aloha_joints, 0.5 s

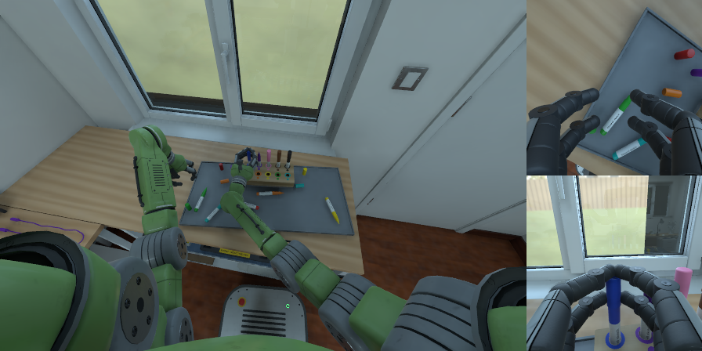R joints -45 16 24 43 66 61 -6, 671 113 149, 99 -12 3, -12 -99 0, 0, tips 19 -5 146, 18 6 146, -18 13 146, -18 -15 146. L joints 23 -15 86 42 140 127 -126, 523 360 139, 22 0 -98, 49 -87 11, 35, tips 18 25 147, 18 -25 147, -18 -25 147, -18 25 147. Torso joints 635. Base. Camera 104 7 734, 60 4 -80, 7 -100 0
[0.393, -0.265, 1.504, 0.734, 2.440, 2.212, -2.201, 0.27, 0.018, 0.025, 0.147, 0.018, -0.025, 0.147, -0.018, -0.025, 0.147, -0.018, 0.025, 0.147, -0.782, 0.285, 0.415, 0.753, 1.158, 1.067, -0.112, 0.00, 0.019, -0.005, 0.146, 0.018, 0.006, 0.146, -0.018, 0.013, 0.146, -0.018, -0.015, 0.146, 0.635, 0.000, 0.000, 0.000]

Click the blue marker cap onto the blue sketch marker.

[0.393, -0.271, 1.510, 0.737, 2.439, 2.215, -2.203, 0.28, 0.018, 0.025, 0.147, 0.018, -0.025, 0.147, -0.018, -0.026, 0.146, -0.018, 0.025, 0.147, -0.826, 0.196, 0.501, 0.814, 1.251, 1.097, -0.233, 0.33, 0.019, -0.027, 0.146, 0.018, 0.028, 0.147, -0.018, 0.028, 0.146, -0.018, -0.026, 0.147, 0.635, 0.000, 0.000, 0.000]
